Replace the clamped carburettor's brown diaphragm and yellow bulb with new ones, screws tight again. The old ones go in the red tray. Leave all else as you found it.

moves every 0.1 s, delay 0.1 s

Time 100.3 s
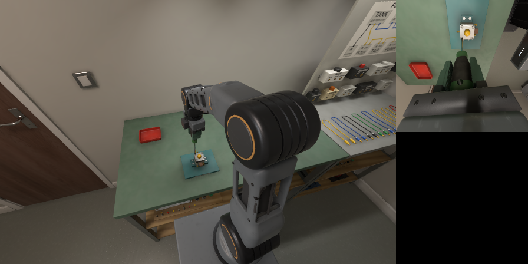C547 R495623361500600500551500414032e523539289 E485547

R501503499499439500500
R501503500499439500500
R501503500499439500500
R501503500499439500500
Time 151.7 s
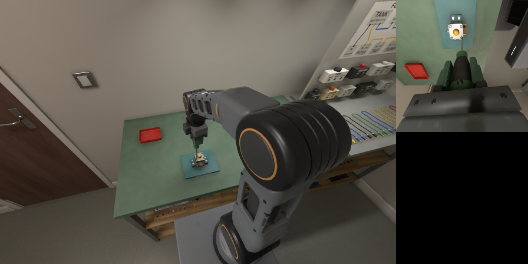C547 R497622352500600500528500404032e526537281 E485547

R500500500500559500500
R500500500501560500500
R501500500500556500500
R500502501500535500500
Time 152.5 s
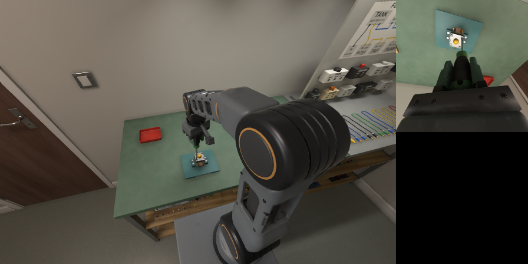C547 R497622353500600501421500439032e526537281 E485547

hold
hold
R500503499499475500500
R500503499499450500500
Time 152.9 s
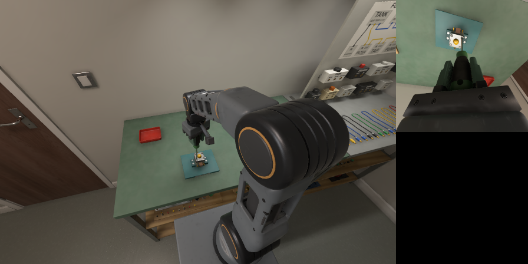C547 R497622353500600501421500439032e526537282 E485547

R500503498499440500500
R500503498499439500500
R500503499499439500500
R500503499499440500500
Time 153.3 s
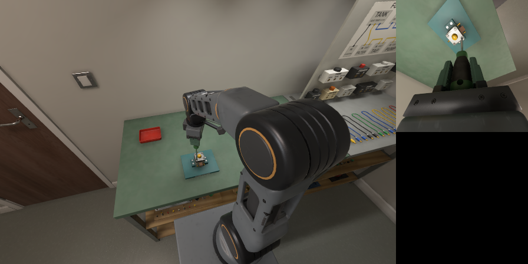C547 R497622353500600501488501401032e526537281 E485547

R501503499499440500500
R501503498500439500500
R501503499500439500500
R501503499499439500500
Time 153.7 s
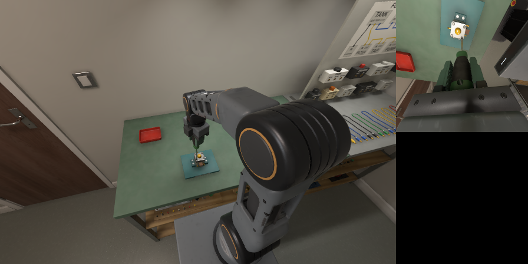C547 R497622352500600500569501428032e526537281 E485547

R501503500499439500500
R501503499500439500500
R501503499500440500500
R501503500499440500500
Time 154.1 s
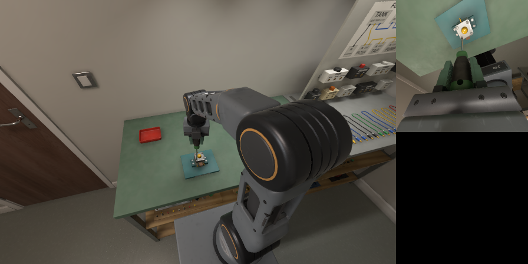C547 R498622352500600500600500509032e526537281 E485547

R501503501499439500500
R501503500500439500500
R500503500500439500500
R500503500500439500500
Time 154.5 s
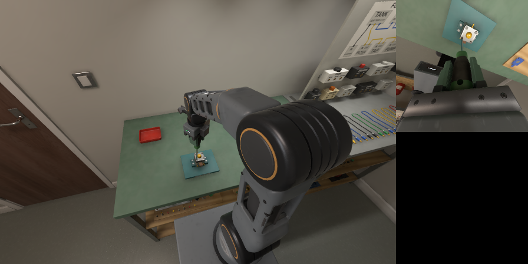C547 R498622352499600500556500583032e526537281 E485547

R500503501499439500500
R500503501499440500500
R500503500500440500500
R500503500500443500500
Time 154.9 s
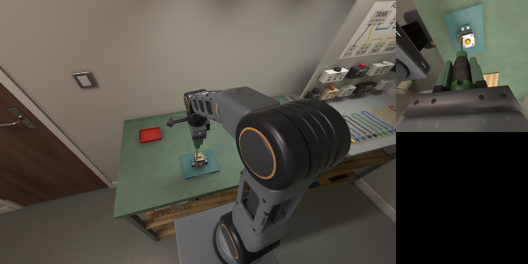C547 R498622353500600500472500596032e526537281 E485547

R500500500500463500500
R500498500499490500500
R500497499500522500500
R500498499500546499500
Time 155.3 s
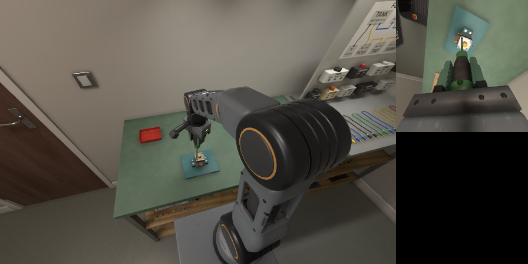C548 R498622353500600500428500569032e526537281 E485547

R500499499500557499500
R500500500500559500500
R500500499500559500500
R500500499500559500500
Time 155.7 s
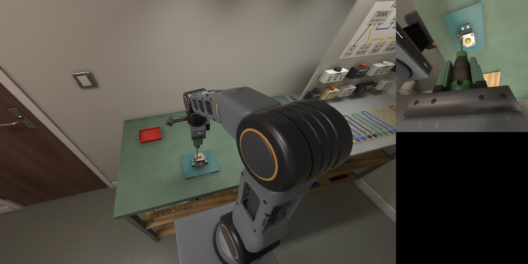C547 R498621352500600500497500600032e526537281 E485547

R500500499500559500500
R500499499500560500500
R500499499500560500500
R499500500500559500500
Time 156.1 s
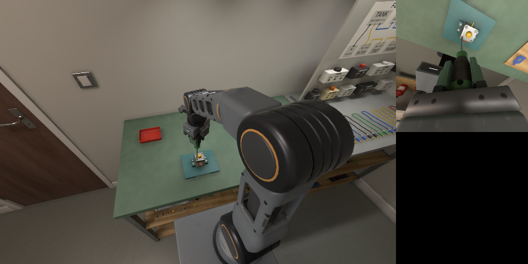C547 R498621352500600500575500566032e526537280 E485547

R499500500500559499500
R499500500500560499500
R499500500500560500500
R499500501500559500500
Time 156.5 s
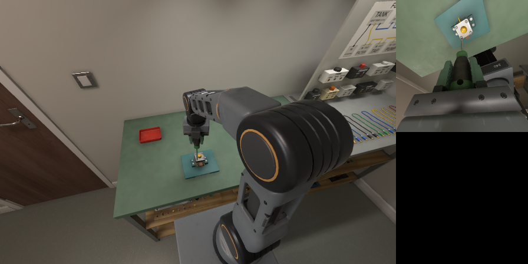C547 R498621352500600500598500483032e526537280 E485547

R499500501500559500500
R499500501500559500500
R500499500501560500500
R500499500500560499500
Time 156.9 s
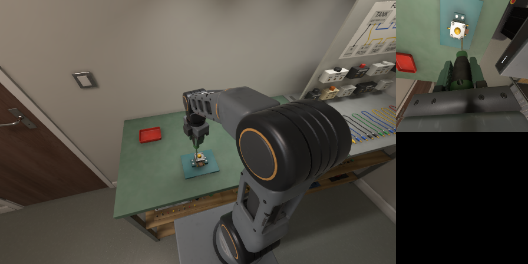C547 R497622352500600500549500413032e526537281 E485547

R500500501500559499500
R500500502500559500500
R501500501501559500500
R501500500501556500500
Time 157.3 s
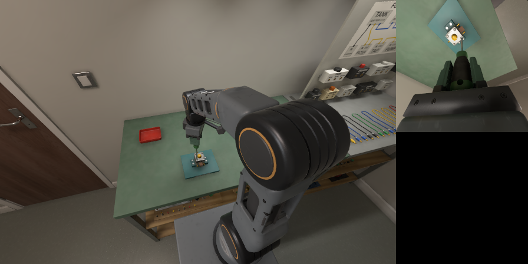C547 R497621353500600500463500407032e526537281 E485547

R500503500500535500500
R500505500500513500500
R500504500
hold
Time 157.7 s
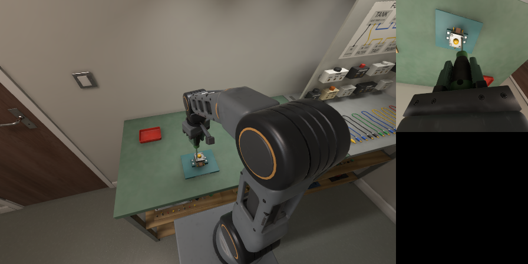C547 R497622353500600501421500439032e526537281 E485547

hold
R500503499499474500500
R500503499499450500500
R500503498499441500500
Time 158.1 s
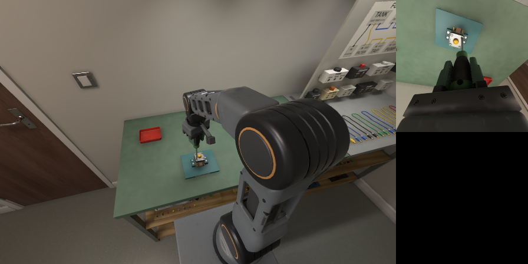C547 R497622353500600501430500429032e526537281 E485547

R500503498499440500500
R500503498499439500500
R500503499499439500500
R501503499499439500500
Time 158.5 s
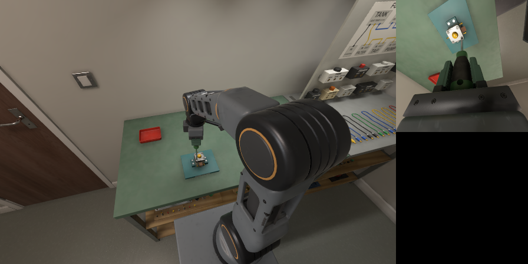C547 R497622353500600501510501400032e526537281 E485547

R501503499499439500500
R501503499500440500500
R501503499500440500500
R501503499500439500500
